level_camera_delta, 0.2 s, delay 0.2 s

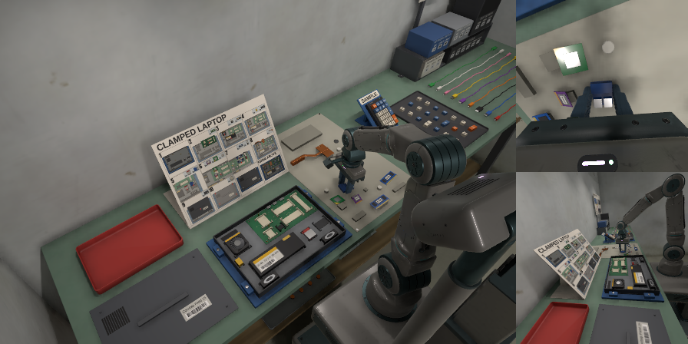R 289 973 838, 0 100 0, -41 0 91, 33. Base. Camera 986, -1 73 68, 100 2 0

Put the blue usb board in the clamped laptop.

R500489500500500500467 B500500500
